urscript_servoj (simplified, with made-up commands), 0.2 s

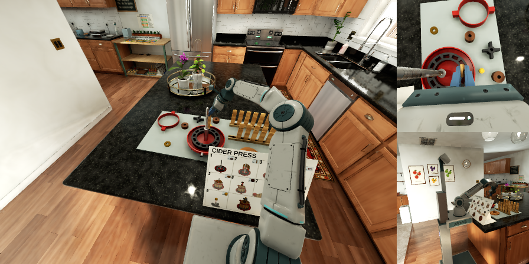R joints 13 55 50 65 -11 60 -67, 700 233 201, 4 52 -85, 100 -4 2, 8. Torso joints 613. Base. Head 11 44. Camera 4 166 714, 71 14 -70, 19 -98 0
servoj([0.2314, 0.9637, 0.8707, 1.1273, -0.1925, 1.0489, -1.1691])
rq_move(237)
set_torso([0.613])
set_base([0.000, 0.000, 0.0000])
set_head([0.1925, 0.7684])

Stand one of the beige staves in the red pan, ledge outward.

servoj([0.2342, 0.9655, 0.8696, 1.1381, -0.1930, 1.0382, -1.1709])
rq_move(255)
set_base([0.000, 0.000, 0.0004])
